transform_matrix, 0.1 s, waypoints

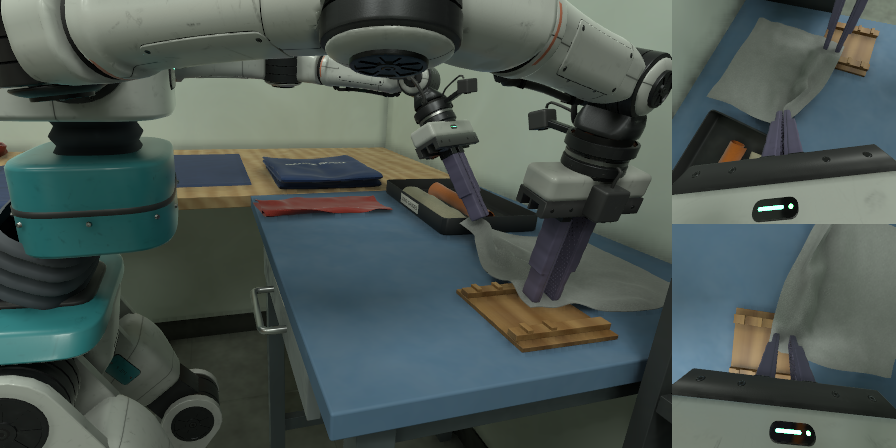R 579 -315 842, 1 21 -98, 100 -6 0, 18. L 627 -98 878, 25 -50 -83, -90 -44 0, 2. Base. Camera 163 -715 1087, 30 90 -31, 95 -31 3
right matrix: 0.057 0.998 0.010 0.579 0.976 -0.057 0.210 -0.315 0.210 -0.002 -0.978 0.842; gripper: 0.018
left matrix: 0.364 -0.898 0.247 0.627 -0.743 -0.440 -0.505 -0.098 0.562 0.000 -0.827 0.878; gripper: 0.002
base: 0.000 0.000 0.000

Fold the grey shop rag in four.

right matrix: 0.056 0.998 0.006 0.580 0.977 -0.056 0.203 -0.314 0.203 -0.006 -0.979 0.840; gripper: 0.012
left matrix: 0.365 -0.898 0.247 0.628 -0.743 -0.440 -0.505 -0.098 0.562 0.001 -0.827 0.877; gripper: 0.001
